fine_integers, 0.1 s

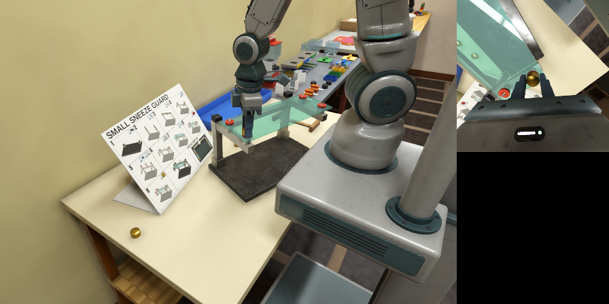R 346 67 242, 4 -1 -100, -70 72 -4, 28. Base. Camera -33 638 630, 51 -65 -56, -80 -61 -2
34566,6697,24171,-11716,28774,-375,2765,0,0,0

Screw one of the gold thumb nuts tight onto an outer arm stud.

34561,6712,24235,-12043,28641,-372,4011,3,-1,-1
